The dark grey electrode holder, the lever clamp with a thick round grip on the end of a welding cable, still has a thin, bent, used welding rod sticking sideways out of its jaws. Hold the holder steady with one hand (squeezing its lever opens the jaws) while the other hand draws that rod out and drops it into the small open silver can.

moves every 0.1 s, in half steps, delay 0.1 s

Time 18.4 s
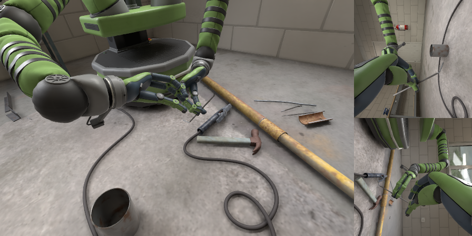C538 R498557338586551505509475596027t515520647i523562644m506562644e389510377 L510575352524547415585533542001t515465646i523449644m505448644e544476459

L428494443486504508500
L446494457490504507500
L468496476493502505500
hold
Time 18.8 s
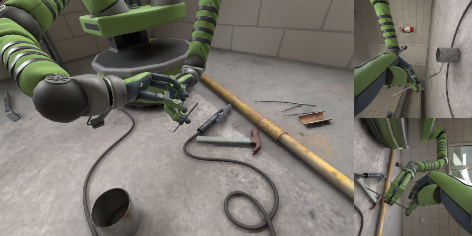C538 R498557339586551505509475596027t515520647i523562644m506562644e389510377 L498574342520541411584539537001t515465646i523449644m505448644e534484455

hold
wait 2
R503506498
R507516495500500497500
R514522492499500496500
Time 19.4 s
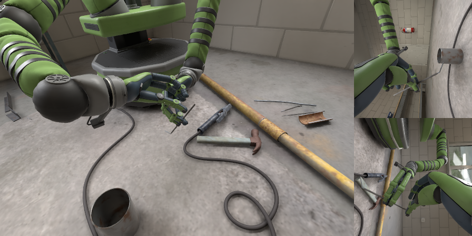C538 R498557338586551505509475596027t515520647i523562644m506562644e389510377 L497574341519541411584540536001t515465646i523449644m505448644e533486455

R518520490t500502500i500497500m500497500
R519516489t500504500i500494500m500494500
R518512490t500504500 L500496500
R513508494t500504500
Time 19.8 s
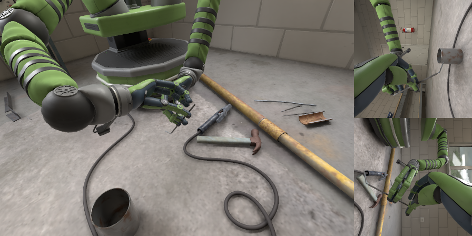C538 R500561337587549505509475596022t515522647i523559644m506559644e394512377 L497574341519541411584540536001t515465646i523449644m505448644e533486455

Rt500501500i500498499m500499499
Rt500505500i500496498m500498499
Rt500503500i500497500m500497500
Rt500504499i500497500m500496500
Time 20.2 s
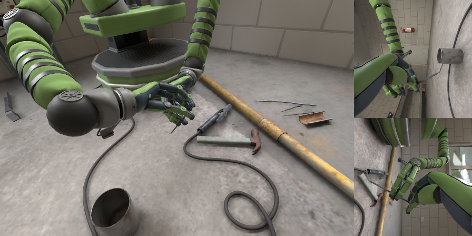C538 R502562336587549505509475596013t515527647i523553643m506555643e396513377 L497574341519541411584540536001t515465646i523449644m505448644e533486455

Rt500503499i500497501m500496500
Rt500504499i500496500m500495500
Rt500505499i500496500m500496500
Rt500501500i501500500m500495500
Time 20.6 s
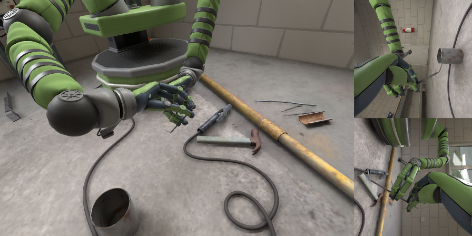C538 R502562336587549505509475596004t515531646i523550644m506550644e396513377 L497574341519541411584540536001t515465646i523449644m505448644e533486455

Rt500502500i500498499m500500499
Rt500506500i499496498m500499498
Rt501510499i498494497m500499498
Rt501509500i499495498
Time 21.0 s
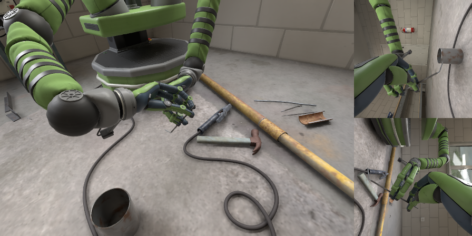C538 R502562336587549505509475596003t515532646i523550644m506550643e396513377 L497574341519541411584540536001t515465646i523449644m505448644e533486455

Rm500497499
hold
Ri499494498
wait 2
Lt501496500i499503499m500501500
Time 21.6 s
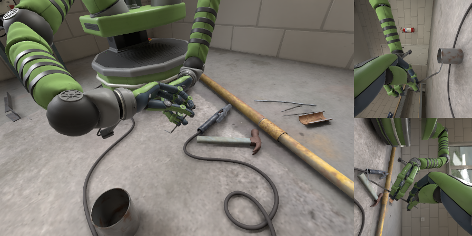C538 R502562336587549505509475596002t515533646i524550644m506550644e396513377 L497574341519541411584540536001t515465646i523449644m505448644e533486455

Lt500499500i500501500m500501500
Lt500501500i500499500m500499500
Lt500502500i500498499m500498499
Lt500502500i500498499m500497499
Lt500503501i500497500m500497500
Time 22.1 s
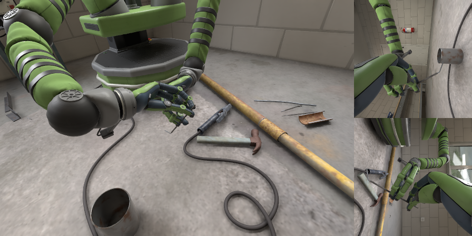C538 R502562336587549505509475596002t515533646i524550644m506550644e396513377 L497574341519541411584540536004t515466646i523448644m506447644e533486455

Lt500510500i500493500m500494500
Lt500509500i500495500m500496500
Lt500506500m500498500
hold
